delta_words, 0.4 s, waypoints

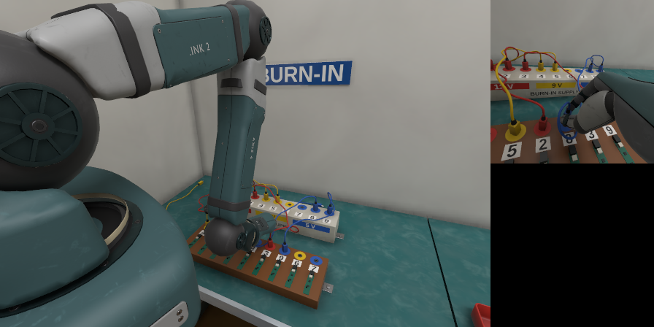R 5 446 541, -15 82 55, 87 -15 46, 0, tips 15 37 124, 16 59 125, 6 45 63. Base. Camera 508, -2 39 92, 100 6 0

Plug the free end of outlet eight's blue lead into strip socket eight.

R down 7 tipaway 0 close 1t501509497i501493498m500500500 B500500500
